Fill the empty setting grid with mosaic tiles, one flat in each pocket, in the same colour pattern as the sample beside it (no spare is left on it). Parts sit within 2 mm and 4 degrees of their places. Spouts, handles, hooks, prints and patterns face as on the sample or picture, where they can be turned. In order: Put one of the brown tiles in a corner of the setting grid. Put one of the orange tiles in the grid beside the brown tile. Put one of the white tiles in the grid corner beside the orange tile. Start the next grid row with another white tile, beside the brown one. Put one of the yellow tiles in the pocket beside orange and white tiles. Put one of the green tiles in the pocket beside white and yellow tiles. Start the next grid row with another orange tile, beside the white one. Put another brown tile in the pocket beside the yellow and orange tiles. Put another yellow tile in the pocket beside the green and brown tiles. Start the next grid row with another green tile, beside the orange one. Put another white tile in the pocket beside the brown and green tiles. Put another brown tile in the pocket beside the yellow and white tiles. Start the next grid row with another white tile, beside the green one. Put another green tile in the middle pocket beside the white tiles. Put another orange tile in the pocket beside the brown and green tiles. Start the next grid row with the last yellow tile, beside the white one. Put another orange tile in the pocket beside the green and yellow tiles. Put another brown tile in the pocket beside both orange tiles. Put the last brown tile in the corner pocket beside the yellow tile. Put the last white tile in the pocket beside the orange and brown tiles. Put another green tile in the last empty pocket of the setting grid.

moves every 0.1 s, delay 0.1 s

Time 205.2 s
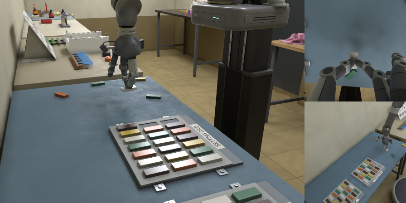C521 R482588513499600505453495588001t500486676i530609670m500510678r470606671e514428530

R518496449501502499500r500495502e516504471
R518499449501503499500
R517501450500503500500r500497501
R517503451500502500500r500496502
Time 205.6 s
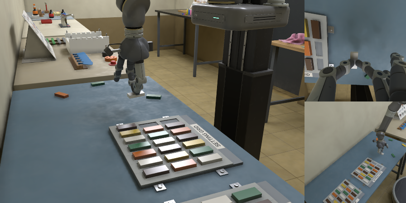C521 R490587491500600507457494590001t500486676i530607671m500510678r470598675e522429517

R518505452501502500500
R516508456501502500500
R513510463500503500500
R509512473500503500500
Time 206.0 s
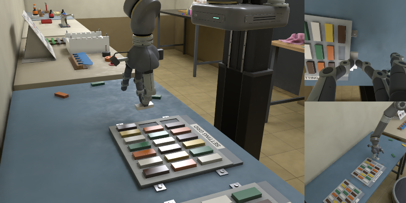C521 R498589469500600509460492591001t500486676i530607671m500510678r470595676e528435504

R506512483500502500500
R503510491500501500500
R501506496500501500500
R500503500
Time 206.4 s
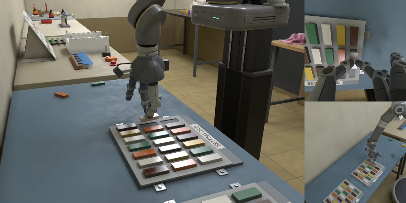C521 R501594461500600509463491593001t500486676i530607671m500510678r470595677e530441497

R500502500
hold
hold
hold
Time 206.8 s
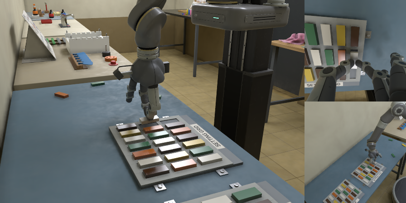C521 R501595460500600509464491593001t500486676i530607671m500510678r470595677e530442496

R499503501
R498506501
R499507500
R500505500
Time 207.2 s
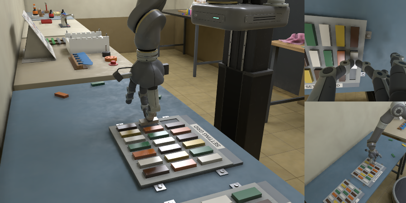C521 R500597460501600509464491593001t500486676i530607671m500510678r470595677e529444496

R500503499
R499501499499500500500
R499502501496500500500
R500502503494500500500
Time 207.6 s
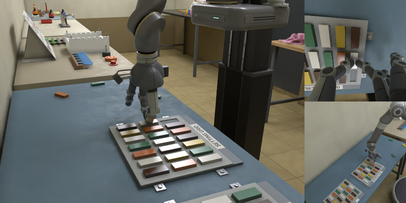C521 R500598460500600508464493593001t500486676i530607671m500510678r470595677e528444495

R500501503494500500500
R500501502496500500500
R501500501498500500500
hold
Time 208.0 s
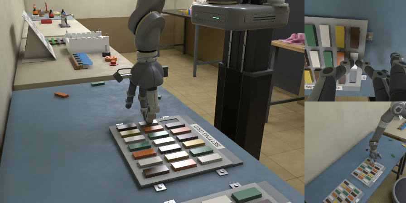C521 R500599461500600501464499593001t500486676i530607671m500510678r470595677e525443499

R500500500
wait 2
Rt500504497i500504497m500493496r500508496
Rt500497499i500512491m500503499r500517491
R500499500t500492500i500512491m500510500r500527482
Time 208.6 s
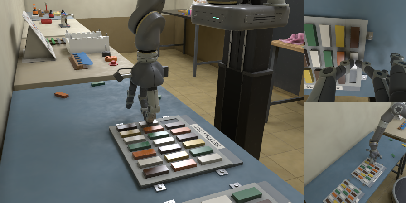C521 R500599461500600500464500593001t500485676i530608670m500510678r470598675e525442499

Rt500491500i500511491m500512500r500522485
Ri500509492m500510501r500514489
Rt500496500i500507494m500505500r500507494
Rm500501500
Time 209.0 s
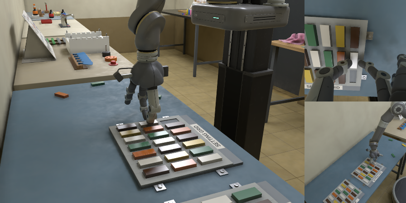C521 R500599461500600500464500593018t500478676i530620661m500520678r470623659e525442499

Rr500504496
R500497501r500503497
R500492502500502500500
R500484506500505500500
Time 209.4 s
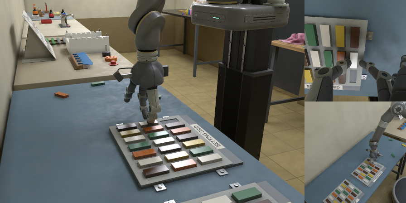C521 R500598461500600500464500593021t500477676i530625657m500521678r470621661e526441500

R502479514500508500500r500503497e504481514
R502478526500509500500
R503480537501509500500r500503497
R503485543501509500500r500503497
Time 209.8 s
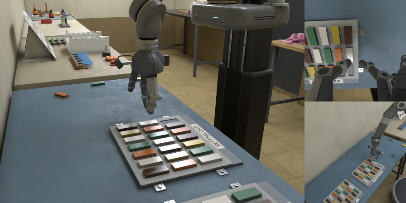C521 R501589470500600500476500597021t500477676i530625657m500521678r470619662e528431508

R504490546500509500500r500503497
R504495547500509500500r500507494
R503499547501509500500
R504502547501509499500r500507494
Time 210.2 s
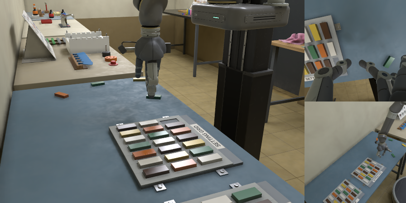C521 R502585490500600500490500599021t500477676i530625657m500521678r470620662e529424517

R504504547501509499500
R503506547501509500500
R503509546501509500500
R504512541501509500500
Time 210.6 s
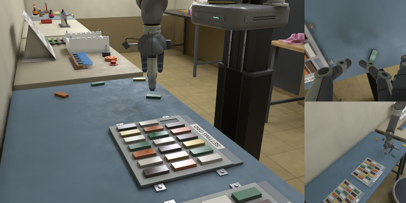C521 R504587511500600501504499600021t500477676i530625657m500521678r470625657e523423525

R503514535501509500500
R502514526501508500500
R502513517501506500500
R501510509
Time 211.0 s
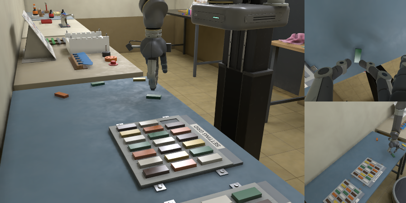C521 R505593524501600502516498599021t500477676i530625657m500521678r470625657e517426529

R500507504500501500500
R500503501500501500500
R500501500
hold
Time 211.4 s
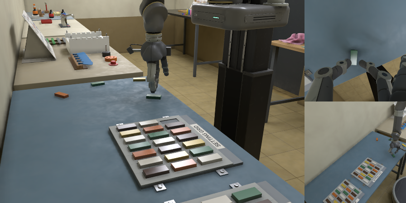C521 R505596527501600502519498598021t500477676i530625657m500521678r470625657e514428529

hold
hold
R500506499t500504500m500496500
R500512499t500505500m500495500
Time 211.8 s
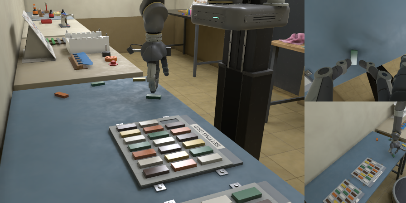C521 R505596527501600502519498598021t500477676i530625657m500521678r470625657e514429529

R499512499
R499509500t500505500m500495500
Rt500505500m500495500
R501502500m500495500
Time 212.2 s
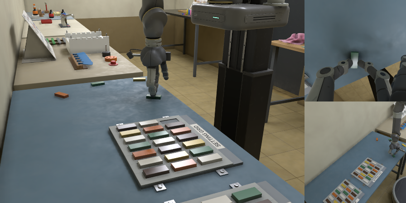C521 R505601526501600502519498598012t500481676i530625657m500516678r470625657e510433527

Rt500505500m500495500
Rt500505500m500495500
Rt500505500m500495500
R500501500t500505500m500500499
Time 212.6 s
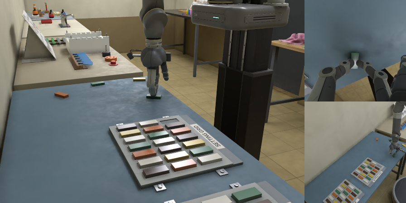C521 R505601526501600502519498598002t500487676i530625657m500512679r470625657e510433527

Rt500501499i500499501m500496498
Rt500503498i500496503m500492496r500498502
R500499500t500505497i500493506m500486495r500493506
R500496500t500506497i500493506m500486494r500490508
R501491497500498500500i500492506r500491507
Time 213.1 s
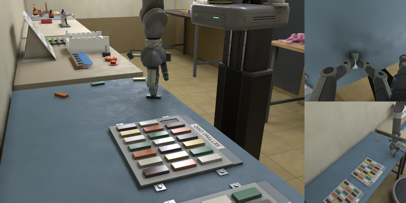C521 R505601526501600502519498598001t500487676i530621660m500512678r470623659e510433527

R502485492501495500500i500492506r500492506
R504481482501492499500i500492506r500492505
R506480472501491499500i500492505r500492505
R507482465501490499500i500492505r500492505e528488485
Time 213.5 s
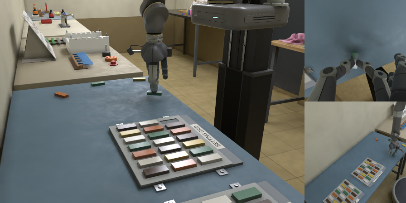C521 R506595522501600503512497599001t500487676i530613667m500511678r470612667e517428525

R508486459501490499500i500492505r500492505e526492483
R508490456501490499500i500492505r500492505e523497480
R508493456502490499500i500492504r500493504e520500480
R509496455501490500500e516504480
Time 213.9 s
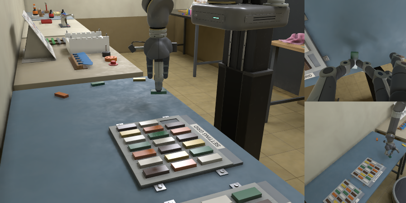C521 R510588502502600505495495600001t500487676i530602673m500511678r470601674e531424515

R509498455501490500500
R509501455501490499500i500496501
R509504456501490499500
R508507460500490500500
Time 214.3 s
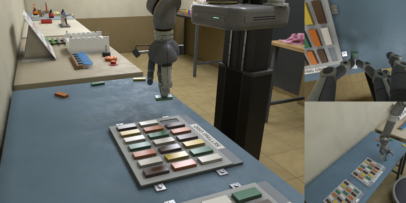C521 R514588485501600508481493598001t500487676i530597675m500511678r470598675e536427508

R507510465500490500500
R505511474501492500500
R503512483501494500500
R502510491
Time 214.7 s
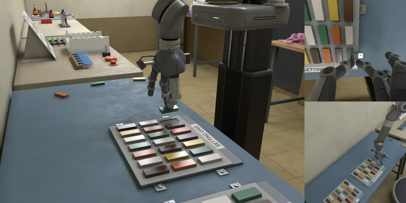C521 R517592469501600510467491594001t500487676i530594676m500511678r470598675e539433498

R501506497499499500500
R500503500499499500500
hold
hold
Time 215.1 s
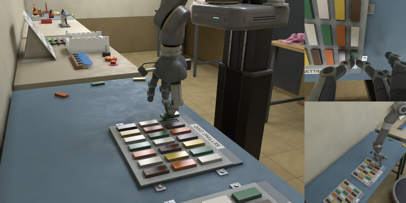C521 R517595467500600510464491593001t500487676i530594676m500511678r470598675e539436496

hold
R500504500
R499508499
R499508499
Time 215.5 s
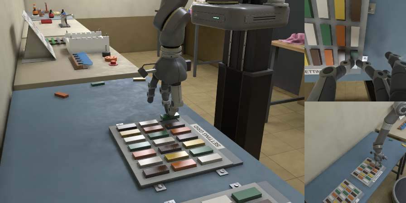C521 R517596467500600509464491593001t500487676i530594676m500511678r470598675e538437495

R500505500
R500502500
R499501499499500500500
R499502500496500500500
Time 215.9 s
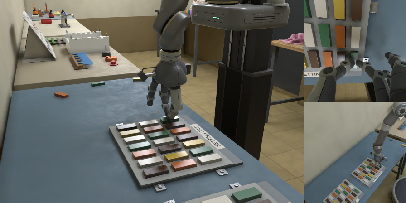C521 R517598466500600509464492593001t500487676i530594676m500511678r470598675e538439494

R500502503494500500500
R500501503494500500500
R500501502496500500500
hold
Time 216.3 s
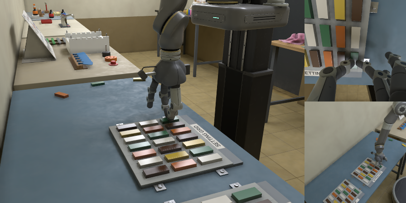C521 R517599467500600502464499593001t500487676i530594676m500511678r470598675e535438497

R501500500499500500500
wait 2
Ri500501500m500488495
Rt500503498i500508497m500493497r500506496
Rt500496499i500520489m500503499r500518489
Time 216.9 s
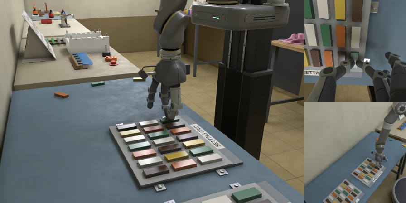C521 R517599467500600500464500593001t500487676i530595676m500511678r470598675e534437497

Rt500491500i500522487m500509500r500519488
Rt500490500i500519487m500511500r500516489
Rt500492501i500514489m500509501r500510492
Ri500509493r500508493
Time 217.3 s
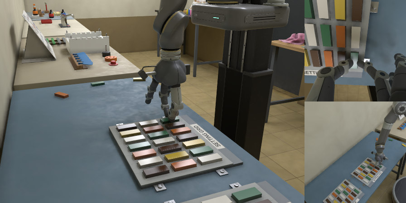C521 R517599467500600500464500593016t500479676i530618663m500519678r470618663e534437497

Rt500499500m500501500r500506495
R500499501
R500496501
R500492500
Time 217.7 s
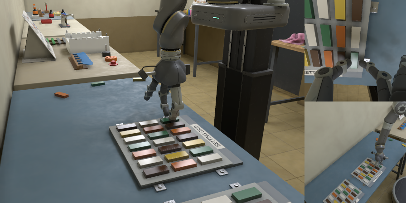C521 R517599467500600500464500593021t500477676i530625657m500521678r470625657e534437498

R500484500
R500478500
R500479500e503485514
R500484501e501489511
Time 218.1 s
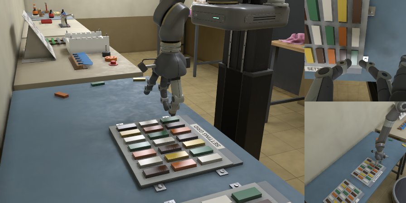C521 R517592467500600500464500593020t500477676i530625657m500521678r470625657e536432501

R499492501
hold
hold
hold
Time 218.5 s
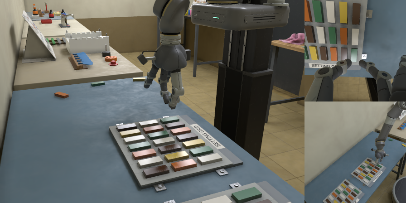C521 R517588467500600500464500593020t500477676i530625657m500521678r470625657e537429504

R500491498t500495500m500505500
R499482495t500487500m500513500
R499474490t500481500m500519500
R498470483
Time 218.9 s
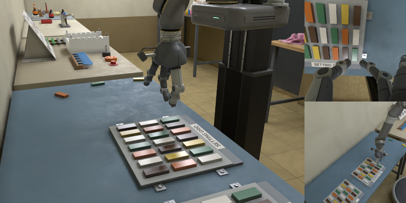C521 R517583466500600500464500593034t500471676i530625657m500528678r470625657e539425507

R496469478
R496471477t500495500
R496475477
R497479479
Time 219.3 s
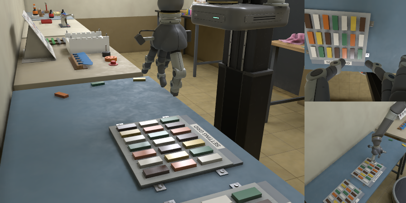C521 R516571457500600500464500593058t500459676i530625657m500540678r470625657e543422509

R498485485
R498491490
R499495494
R500498497
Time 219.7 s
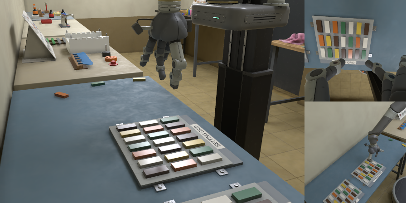C521 R515564450500600500464500593059t500458676i530625657m500540678r470625657e544421509

R500499499
hold
hold
hold
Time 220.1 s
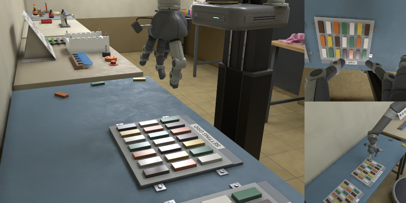C521 R515563449500600500464500593059t500458676i530625657m500540678r470625657e544421509

hold
hold
hold
hold
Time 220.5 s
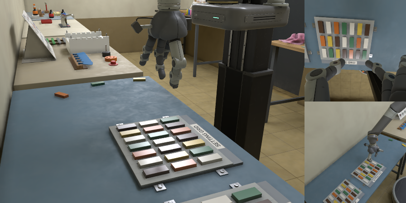C521 R515563449500600500464500593059t500458676i530625657m500540678r470625657e544421509

hold
hold
hold
hold
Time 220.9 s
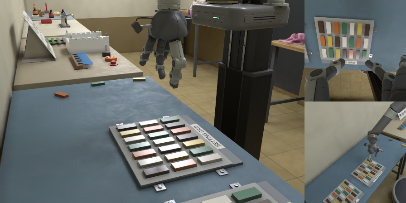C521 R515563449500600500464500593059t500458676i530625657m500540678r470625657e544421509

done
